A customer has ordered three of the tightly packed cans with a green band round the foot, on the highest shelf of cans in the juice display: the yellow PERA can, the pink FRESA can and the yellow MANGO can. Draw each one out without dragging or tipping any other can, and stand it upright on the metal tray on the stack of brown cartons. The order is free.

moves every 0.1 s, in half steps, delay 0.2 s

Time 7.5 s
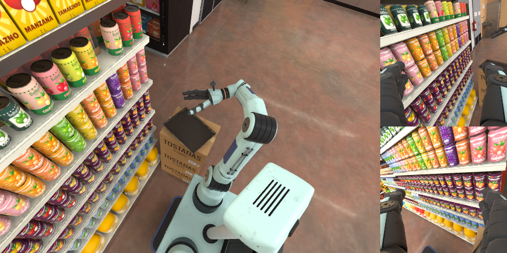C557 R518681404406526479490538592152t500408677i515590678m485590678e576628337 L423652235479514597596520518152t500592677i515409678m485409678e526635178

hold
R492490497502500501500t500504500i500497500m500497500
R481476495504500501500t500507500i500493500m500493500
R466458491508498503500t500510500i500490500m500490500
R452438487509498505500t500510500i500490500m500490500
R441426484512498504500t500509500i500490500m500490500
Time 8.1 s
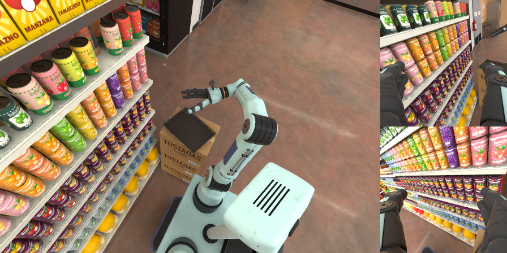C557 R514676403405525480489535593145t500416677i515583679m485583679e575627334 L423652235479514597596520518152t500592677i515409678m485409678e526635178

R435418482515496507500t500507499i500490499m500490499
R434414481515496507500t500506499i500490499m500490499e483496466
R432414482514498508500t500506500i500490500m500490500
R432416482514498508500t500507500i500490500m500490500
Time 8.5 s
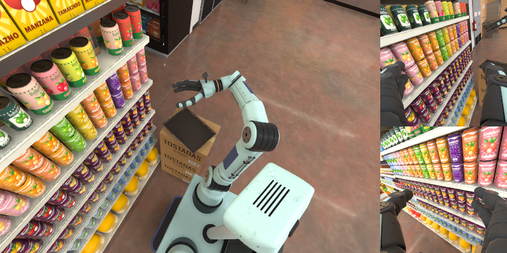C557 R501659399405524479485525596121t500426677i515570678m485570678e573626326 L424652235479514597596520518152t500592677i515409678m485409678e526635178

R432416482514498508500t500508500i500489500m500489500
R432414482515498507500t500508500i500488500m500488500
R432414482515498507500t500508500i500489500m500489500e481498488
R432416482514498508500t500508500i500495500m500495500e479498494
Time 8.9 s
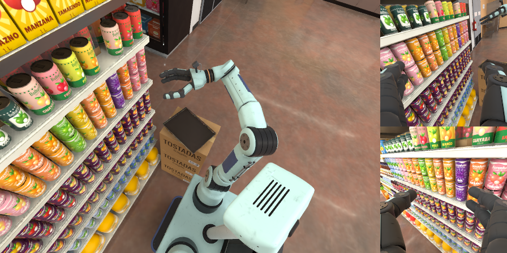C557 R488642395405521479482515597103t500434677i515559678m485559678e571626323 L424652235479514597596520518152t500592677i515409678m485409678e526635178

R431418484511498509500t500509500i500496500m500496500e482498501
R428420484509500507500t500509500e482500506
R426422485508500506500t500501500i500496500m500496500e482500514
R427428483506500505500t500511499i500488499m500488499e481500518
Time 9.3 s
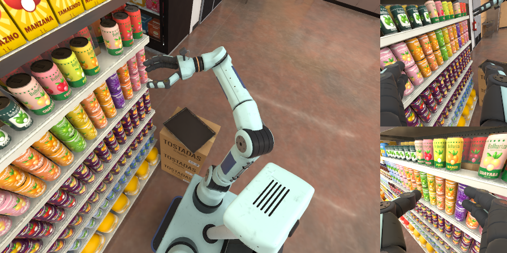C557 R472624391404519479480505598085t500444677i515551678m485551678e567626322 L423652235479514597596520518152t500592677i515409678m485409678e526635178

R432436487505500504500t500502500i500500501m500500501e480500522
R443450491t500508500i500498500m500498500
R461464495t500498500i500506500m500506500
R478480498t500498500
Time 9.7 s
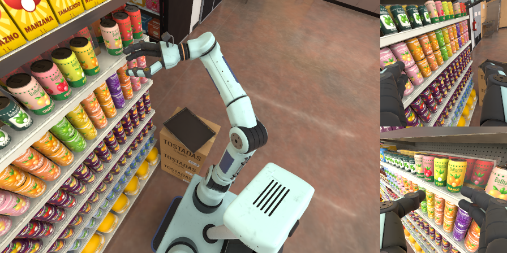C557 R456608387404518479478500598073t500451676i515546678m485546678e562626328 L423652235479514597596520518152t500592677i515409678m485409678e526635178

hold
hold
hold
R497500500
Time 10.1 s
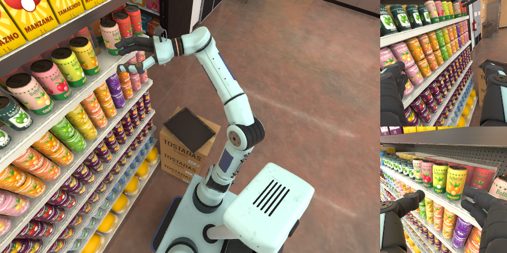C557 R453605386404518479479500598077t500449676i515549678m485549678e561626330 L423652235479514597596520518152t500592677i515409678m485409678e526635178

R486502502
R473504505
R460506509502500501500
R453508508
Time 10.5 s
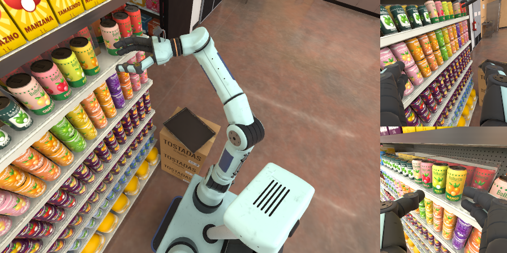C557 R450606387404517479479500598078t500449676i515549678m485549678e561626331 L423652235479514597596520518152t500592677i515409678m485409678e526635178

R458506508e484504518
R471500505500502500500e484502510
R486500502
R497500500
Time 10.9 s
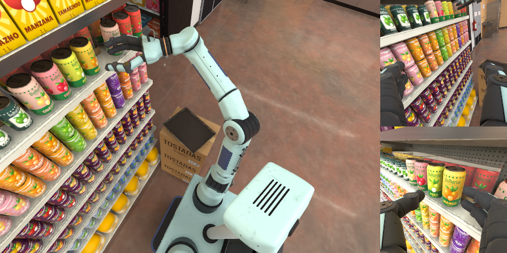C557 R442607388404517479479500598078t500449676i515549678m485549678e559627336 L423652235479514597596520518152t500592677i515409678m485409678e526635178

hold
hold
R486500502
R471500505
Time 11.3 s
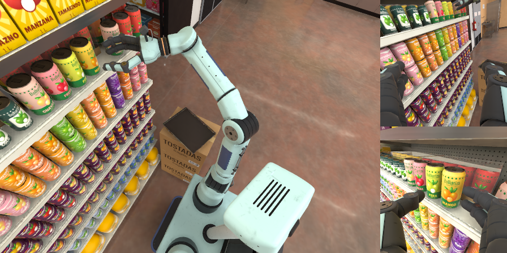C557 R441607388404517480479500598078t500449676i515549678m485549678e558627336 L423652235479514597596520518152t500592677i515409678m485409678e526635178

R461500507
R457500507
R456498504
R458498505
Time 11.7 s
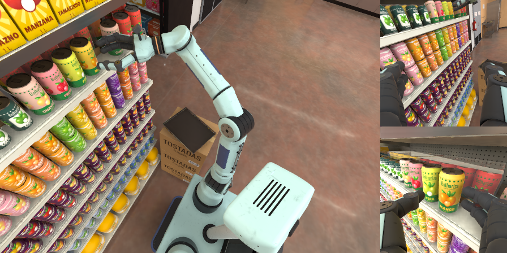C557 R434607389404517480479500598078t500449676i515549678m485549678e555628339 L423652235479514597596520518152t500592677i515409678m485409678e526635178

R465500506
R471500505
R475498503
R478500503
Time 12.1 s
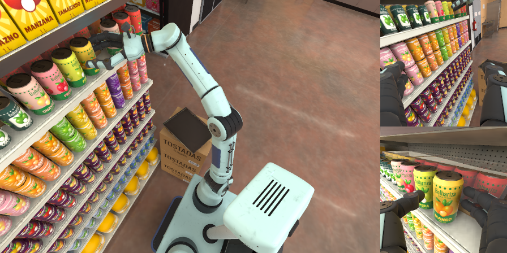C557 R426607390404518480479500598078t500449676i515549678m485549678e545629340 L423652235479514597596520518152t500592677i515409678m485409678e526635178

R486500502
hold
hold
hold
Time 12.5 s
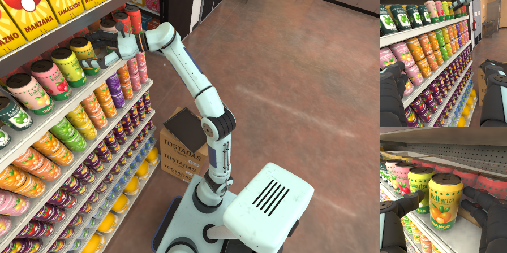C557 R422607390404517480479500598078t500449676i515549678m485549678e540630341 L423652235479514597596520518152t500592677i515409678m485409678e526635178

Rt500501500i500499500m500499500
Rt500505500i500495500m500495500
R500500500
Rt500505500i500495500m500495500
Rt500505500i500495500m500495500
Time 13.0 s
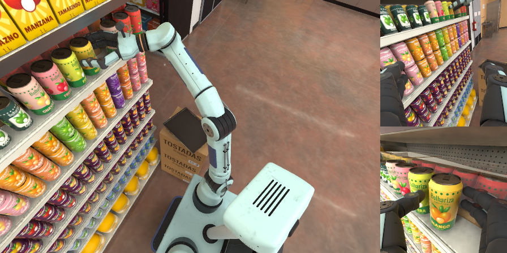C557 R422607390404517480479500598073t500452676i515547678m485547678e540630341 L423652235479514597596520518152t500592677i515409678m485409678e526635178

Rt500505500i500495500m500495500
Rt500505500i500495500m500500501
Rt500505500i500501500m500501500
Rt500503500i500498500m500497500
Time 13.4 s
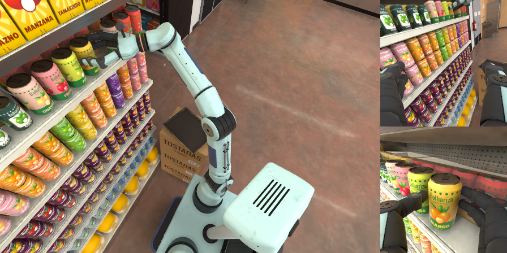C557 R422607390404517480479500598063t500457677i515542678m485543678e540630341 L423652235479514597596520518152t500592677i515409678m485409678e526635178

Rt500514497i500488498m500487498
Rt500524493i500478495m500478495
Rt500530490i500474494m500475494
Rm500477495
R503490500t500530490i500474494m500475494
R503480500
R518476494
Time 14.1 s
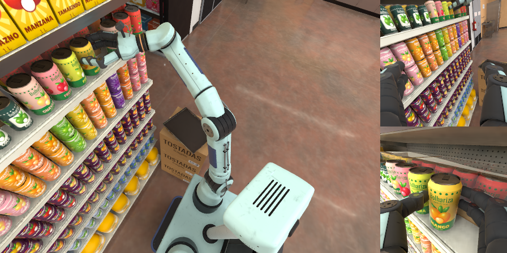C557 R422607390404517480479500598057t500461676i515541678m485541678e540630341 L423652235479514597596520518152t500592677i515409678m485409678e526635178

R537482486e542492498
R546488483e564488500
R543494488e562490503
R536498487e548492497
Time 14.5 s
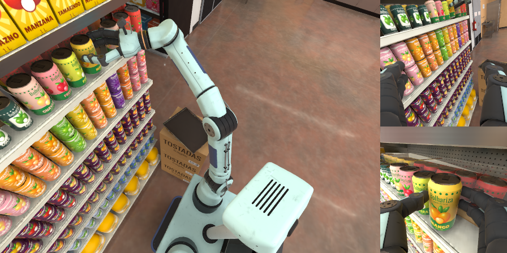C557 R427603388404517480480500598057t500461676i515541678m485541678e547629341 L423652235479514597596520518152t500592677i515409678m485409678e526635178

R534500486e537494489
R535498484e530494481
R540500485e522494472
R541502487e516494464
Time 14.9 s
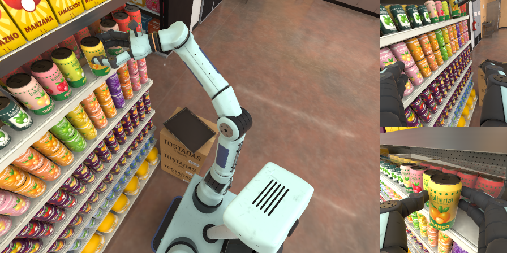C557 R434603386404517480480500598057t500461676i515541678m485541678e555628340 L423652235479514597596520518152t500592677i515409678m485409678e526635178

R541500487e513494462
R544502486e507494459
R552516493e503496451
R562532503500502500500e510496449
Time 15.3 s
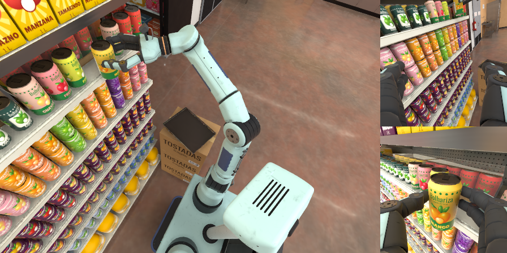C557 R443603384403517480480500598057t500461676i515541678m485541678e559627332 L423652235479514597596520518152t500592677i515409678m485409678e526635178

R566548516500506500500e518498458
R559568531501506498500e518500474
R552582544500506497500e516500490
R547588550498508499500e514500498
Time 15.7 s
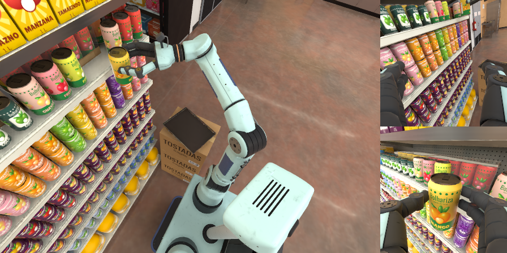C557 R456610385403516483482500598057t500461676i515541678m485541678e562626322 L423652235479514597596520518152t500592677i515409678m485409678e526635178

R547586550500508500500e512500504
R547584547501508498500e510500510
R547586547500508497500e510500516
R548586548500508497500e511500521
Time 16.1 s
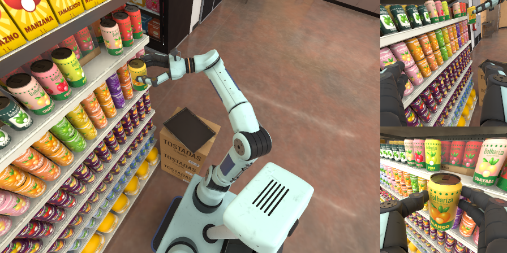C557 R468630396402516489489500599057t500461676i515541678m485541678e566626321 L423652235479514597596520518152t500592677i515409678m485409678e526635178

R548584548500508500500e510502526
R548584548500508500500e509502530
R547584547500508497500e510504536
R547584547500508497500e511504541
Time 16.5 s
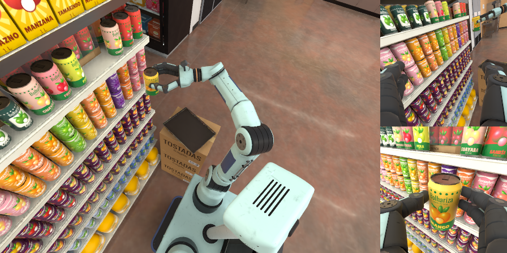C557 R477647406402517494494500600057t500461676i515541678m485541678e568626324 L423652235479514597596520518152t500592677i515409678m485409678e526635178

R548584548500508500500e512506546
R548584548500508500500e513508551
R548586548498508499500e513510554
R548586548498508499500
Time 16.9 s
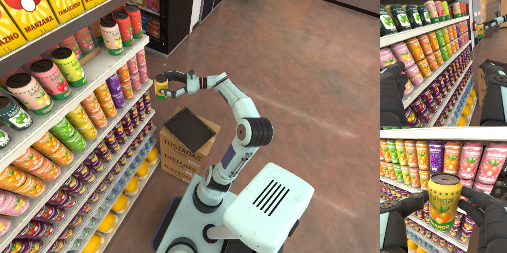C557 R488668418401517501501500600057t500461676i515541678m485541678e571627336 L423652235479514597596520518152t500592677i515409678m485409678e526635178

R547584547501508498500
R547584547501508498500
R548584548500510500500
R548584548500510500500
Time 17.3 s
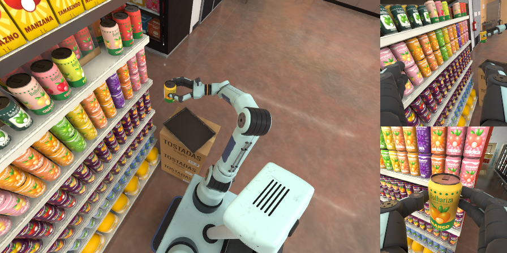C557 R498687429402517506506500600057t500461676i515541678m485541678e574631350 L423652235479514597596520518152t500592677i515409678m485409678e526635178

R545586546500508500500
R542588543498508499500
R539590538498508499500
R535592533501506498500
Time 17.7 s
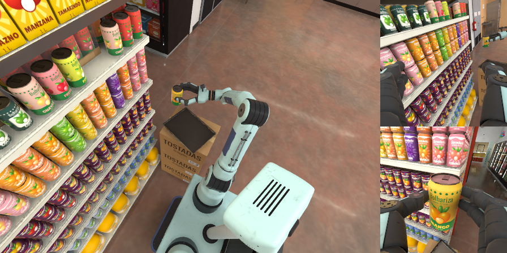C557 R508706440402517513513500599057t500461676i515541678m485541678e579638365 L423652235479514597596520518152t500592677i515409678m485409678e526635178

R530594529501506498500
R526596525e532552563
R518598519500504500500
R514596514
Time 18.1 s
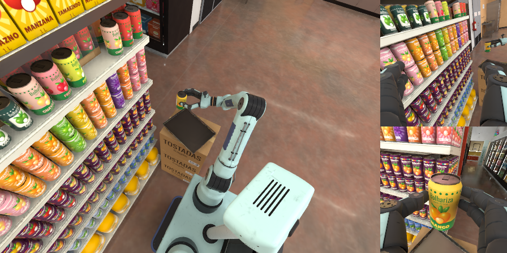C557 R515724447403517516517500599057t500461676i515541678m485541678e583645376 L423652235479514597596520518152t500592677i515409678m485409678e526635178

R511598509
R506598505498502499500
R503596502
R500590500
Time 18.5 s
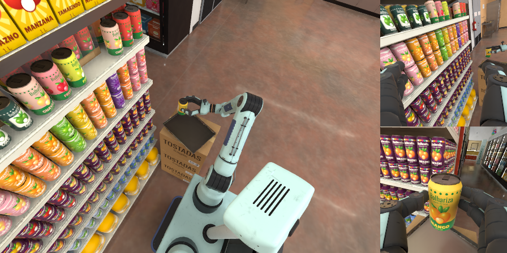C557 R518746450403517518518500598057t500461676i515541678m485541678e589659390 L423652235479514597596520518152t500592677i515409678m485409678e526635178

R501576498
R500554497
R501532498
hold
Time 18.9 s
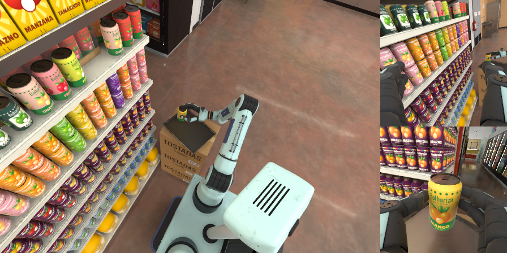C557 R518767450403517518519500598057t500461676i515541678m485541678e593675401 L423652235479514597596520518152t500592677i515409678m485409678e526635178

R500502500
hold
hold
R501510498
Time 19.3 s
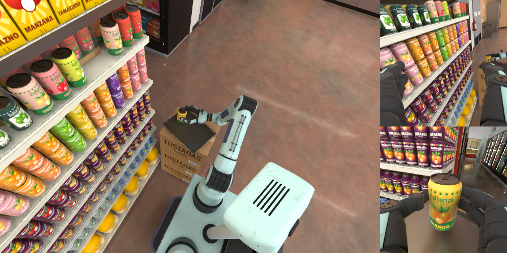C557 R518770450403518519519500598057t500461676i515541678m485541678e593677402 L423652235479514597596520518152t500592677i515409678m485409678e526635178

R501524498
R500536500
R500538500
R500534500
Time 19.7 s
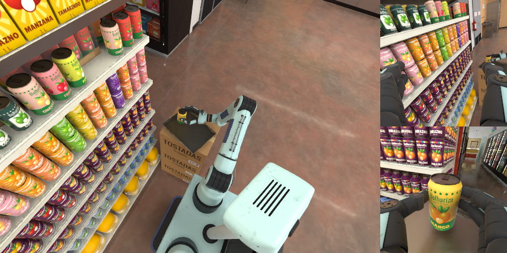C557 R518773450403518518519500598057t500461676i515541678m485541678e593679403 L423652235479514597596520518152t500592677i515409678m485409678e526635178

R500528500
R501526498
R501528498
R501526498
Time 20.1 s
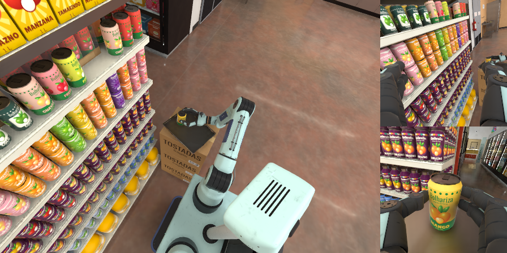C557 R518779451403517519519500598057t500461676i515541678m485541678e594685406 L424652235479514597596520518152t500592677i515409678m485409678e526635178

hold
hold
R504524498t500516496i500487498m500487498
Rt500499500i500499500m500499500
Ri500501500m500501500
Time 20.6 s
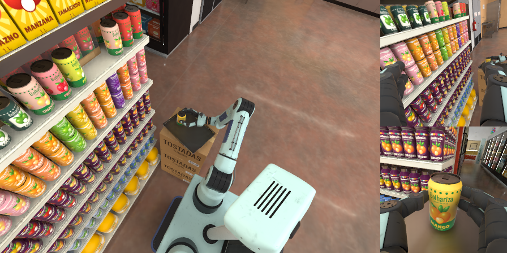C557 R518780451403516519519500598057t500461676i515541678m485541678e595686407 L424652234479514597596520518152t500592677i515409678m485409678e526635178

R501512498
Rt500501500i500501500m500501500
Rt500499500i500501500
Rt500495500i500504500m500504500
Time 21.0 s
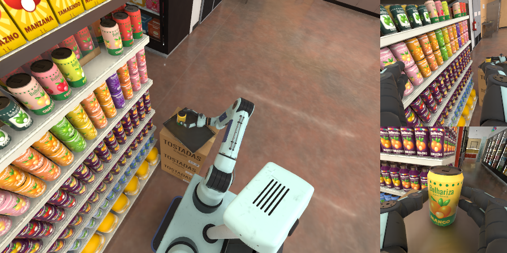C557 R518783450403517519519500598061t500459676i515542678m485543678e595688407 L424652235479514597596520518152t500592677i515409678m485409678e526635178

Rt500489500i500509500m500509500
Ri500507500m500507500
Rt500495500i500503500m500503500
hold
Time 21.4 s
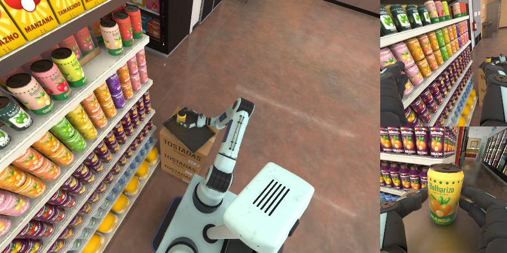C557 R518783450403518519519500598070t500454676i515546678m485547678e595688407 L423652235479514597596520518152t500592677i515409678m485409678e526635178

hold
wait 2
R506482499
R512462497
R521438493
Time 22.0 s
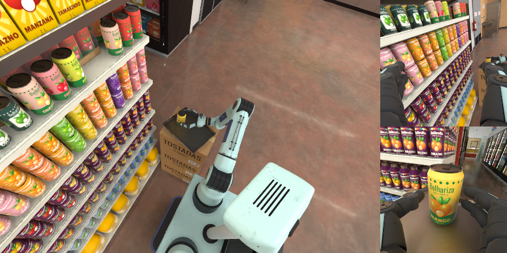C557 R518783450403518519519500598079t500449676i515550678m485550678e595688407 L423652235479514597596520518152t500592677i515409678m485409678e526635178

R521422489
R515410484500498500500
R501406476502496501500
R483404466502494501500
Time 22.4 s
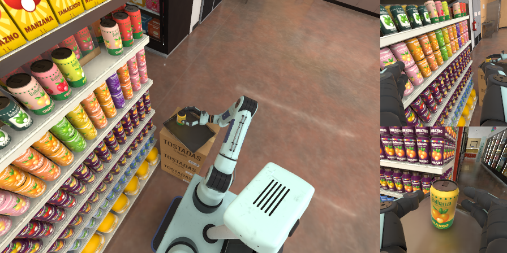C557 R522771449403518519519500598079t500449676i515550678m485550678e595676401 L423652235479514597596520518152t500592677i515409678m485409678e526635178

R467406461499492502500
R458408457499492502500
R456408455502492501500
R455408454502492501500
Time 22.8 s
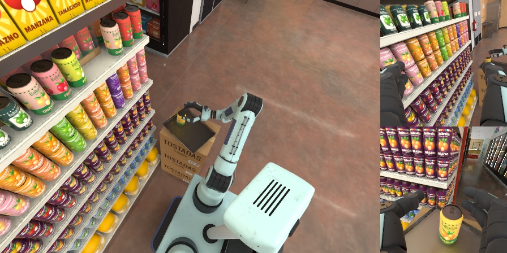C557 R520750442403518516516500599079t500449676i515550678m485550678e590659390 L424652235479514597596520518152t500592677i515409678m485409678e526635178

R455408454499492502500
R456408455499490502500
R458408457500490500500
R456408455502492501500
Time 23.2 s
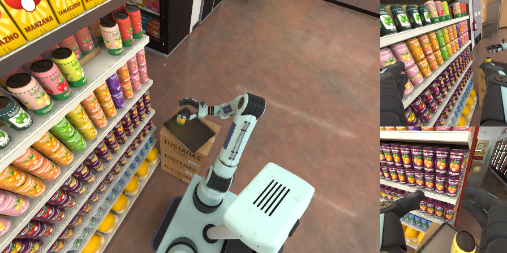C557 R510730432402518511511500599079t500449676i515550678m485550678e583644375 L423652235479514597596520518152t500592677i515409678m485409678e526635178

R455408454502492501500
R455408454499492502500
R456410455499492502500e472470422
R456410455502492501500
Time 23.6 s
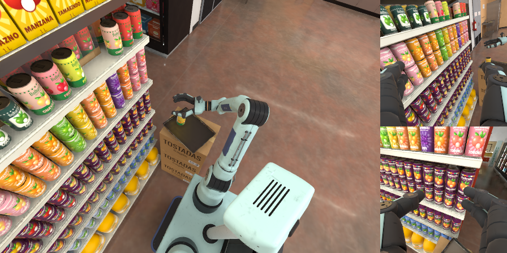C557 R501710422402518505505500600079t500449676i515550678m485550678e577634357 L423652235479514597596520518152t500592677i515409678m485409678e526635178

R456408455502492501500
R455406454499492502500
R456408455499492502500
R456410455502492501500e481492437
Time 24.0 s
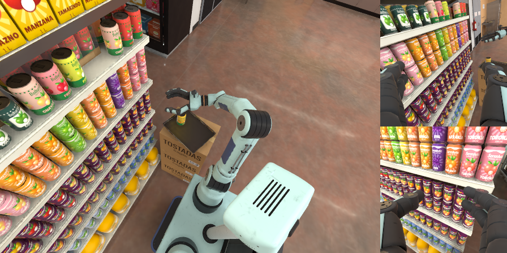C557 R491690412402518499499500600079t500449676i515550678m485550678e571628339 L423652235479514597596520518152t500592677i515409678m485409678e526635178

R458410457502492501500e480496441
R456408455499492502500e484498446
R456408455499492502500e486498453
R456408455500492503500e488498457
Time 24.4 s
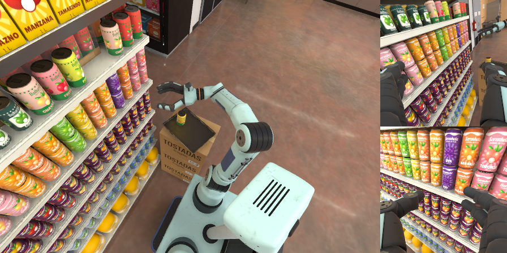C557 R482670401402518494494500600079t500449676i515550678m485550678e567626325 L423652235479514597596520518152t500592677i515409678m485409678e526635178

R456408455502492501500e489500463
R456408455502492501500e489502469
R456410455499492502500e489502476
R455410457499494502500e486502482
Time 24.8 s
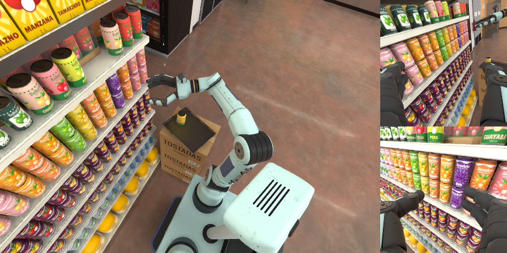C557 R472650391402518488488500599079t500449676i515550678m485550678e565626315 L423652235479514597596520518152t500592677i515409678m485409678e526635178

R451410459500494503500e484500488
R445410459500494503500e479500494
R440414463499494502500e475500503
R435418469e470502509
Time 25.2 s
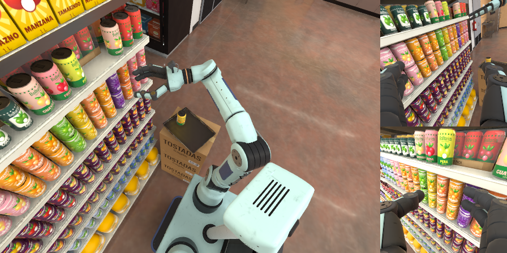C557 R462630381403518483483500598079t500449676i515550678m485550678e561626311 L423652235479514597596520518152t500592677i515409678m485409678e526635178

R427426476500498503500e465502516
R421444484e458502521
R421464494e454504522
R436482500
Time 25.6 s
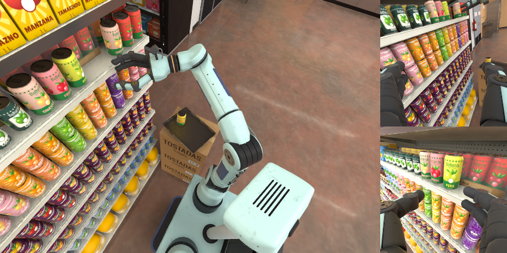C557 R448612374404518479479500598079t500449676i515550678m485550678e555626313 L424652235479514597596520518152t500592677i515409678m485409678e526635178

R455494505
R479498504
hold
R500500500
